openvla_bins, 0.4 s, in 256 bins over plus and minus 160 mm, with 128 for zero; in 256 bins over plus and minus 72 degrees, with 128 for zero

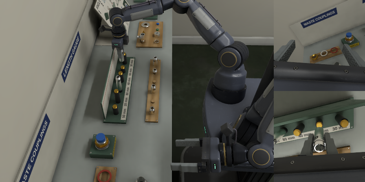R -82 -192 1403, 5 67 74, 23 -73 64, 24. L 121 188 800, -96 6 29, 24 -37 89, 110. Base. Camera 1047, -5 -67 -74

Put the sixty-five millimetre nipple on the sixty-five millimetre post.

128 130 130 128 128 128 31 128 128 128 128 128 128 255 128 128 128
